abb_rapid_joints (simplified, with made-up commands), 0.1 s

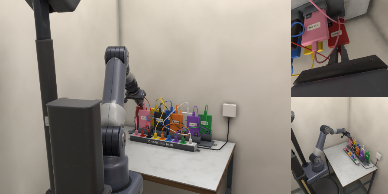R joints -11 42 69 -24 34 37, 716 75 182, 63 -12 -77, 18 98 0, 12. Torso joints 494. Base. Camera -804 -391 590, 94 27 -22, 27 -96 -1
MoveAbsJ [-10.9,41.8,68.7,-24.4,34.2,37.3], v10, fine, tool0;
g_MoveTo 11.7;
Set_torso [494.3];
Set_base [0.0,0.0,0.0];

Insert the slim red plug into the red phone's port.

MoveAbsJ [-10.9,41.8,68.6,-24.3,34.4,37.2], v20, fine, tool0;
g_MoveTo 27.0;
Set_base [-0.1,-0.1,0.0];
